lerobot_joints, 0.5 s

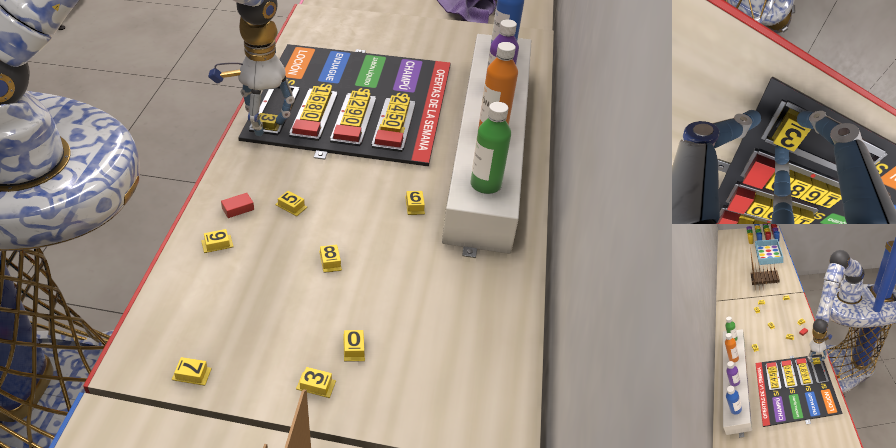R joints -44 46 8 101 -10 35 -30, 365 363 35, -1 -1 -100, 3 100 -1, 47, tips 0 -38 146, 25 11 150, -26 12 149. Torso joints 583. Base. Camera 791 -866 945, -16 71 -68, 98 22 0
{"j1.pos": -43.9, "j2.pos": 45.6, "j3.pos": 8.0, "j4.pos": 100.6, "j5.pos": -10.0, "j6.pos": 34.8, "j7.pos": -30.4, "grip.pos": 33, "thumb_x.pos": 0.0, "thumb_y.pos": -38.3, "thumb_z.pos": 146.4, "index_x.pos": 25.3, "index_y.pos": 11.4, "index_z.pos": 149.5, "middle_x.pos": -25.8, "middle_y.pos": 11.7, "middle_z.pos": 149.4, "t1.pos": 583.4, "forward.pos": 0.0, "left.pos": 0.0, "turn_left.pos": 0.0}

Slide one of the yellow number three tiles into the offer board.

{"j1.pos": -46.2, "j2.pos": 48.3, "j3.pos": 8.2, "j4.pos": 94.7, "j5.pos": -9.8, "j6.pos": 38.1, "j7.pos": -28.7, "grip.pos": 23, "thumb_x.pos": 0.0, "thumb_y.pos": -37.7, "thumb_z.pos": 146.3, "index_x.pos": 12.8, "index_y.pos": 9.6, "index_z.pos": 146.2, "middle_x.pos": -13.1, "middle_y.pos": 10.1, "middle_z.pos": 146.2, "t1.pos": 583.4, "forward.pos": 0.1, "left.pos": 0.1, "turn_left.pos": 0.0}
